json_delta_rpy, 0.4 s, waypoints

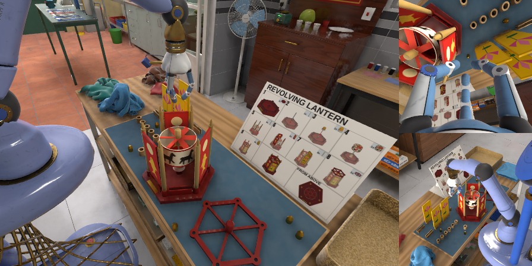R 520 -48 1052, -1 -1 -100, 84 54 -2, 26, tips 0 -21 147, 18 10 147, -18 10 146. Base. Camera 187 -594 1396, 49 61 -62, 80 -60 4

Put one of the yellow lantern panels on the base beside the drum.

{"arm": {"position": {"x": 48.7, "y": 54.9, "z": -13.6}, "rotation": {"roll": 0.3, "pitch": -0.3, "yaw": -28.4}, "thumb": {"thumb_x": 0.0, "thumb_y": -0.1, "thumb_z": 0.0}, "index": {"index_x": 0.0, "index_y": 0.3, "index_z": 0.0}, "middle": {"middle_x": 0.3, "middle_y": -0.3, "middle_z": 0.2}}, "base": {"forward": 0.0, "left": 0.2, "turn_left": 0.0}}
